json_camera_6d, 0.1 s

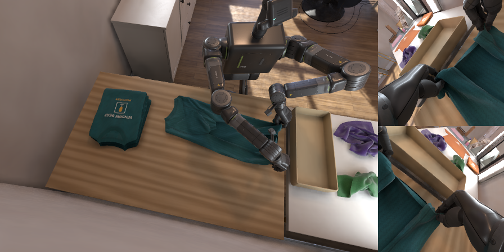R 434 182 994, -6 39 92, 98 18 -1, 0, tips 14 40 125, 22 51 126, 3 49 127, -13 47 121, -27 49 109. L 485 -16 1080, -4 36 93, -80 -57 18, 0, tips 22 -62 117, 20 -74 125, 5 -38 121, -12 -56 122, -27 -59 109. Base. Camera 1070, -1 -40 -92
{"right": {"position": [0.434, 0.182, 0.994], "rotation": [0.166, -0.904, 0.395, 0.984, 0.176, -0.013], "gripper": 0.000, "thumb": [0.014, 0.040, 0.125], "index": [0.022, 0.051, 0.126], "middle": [0.003, 0.049, 0.127], "ring": [-0.013, 0.047, 0.121], "little": [-0.027, 0.049, 0.109]}, "left": {"position": [0.485, -0.016, 1.080], "rotation": [-0.594, 0.740, -0.316, -0.803, -0.567, 0.182], "gripper": 0.000, "thumb": [0.022, -0.062, 0.117], "index": [0.020, -0.074, 0.125], "middle": [0.005, -0.038, 0.121], "ring": [-0.012, -0.056, 0.122], "little": [-0.027, -0.059, 0.109]}, "base": [0.000, 0.000, 0.000]}

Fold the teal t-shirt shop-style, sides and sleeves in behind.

{"right": {"position": [0.440, 0.192, 1.012], "rotation": [0.166, -0.903, 0.396, 0.983, 0.184, 0.006], "gripper": 0.000, "thumb": [0.020, 0.077, 0.105], "index": [0.019, 0.030, 0.116], "middle": [0.005, 0.036, 0.120], "ring": [-0.013, 0.047, 0.122], "little": [-0.027, 0.049, 0.109]}, "left": {"position": [0.492, -0.007, 1.098], "rotation": [-0.587, 0.744, -0.320, -0.807, -0.568, 0.162], "gripper": 0.001, "thumb": [0.020, -0.075, 0.107], "index": [0.020, -0.060, 0.122], "middle": [0.005, -0.038, 0.120], "ring": [-0.012, -0.057, 0.122], "little": [-0.028, -0.059, 0.109]}, "base": [0.000, 0.000, 0.000]}
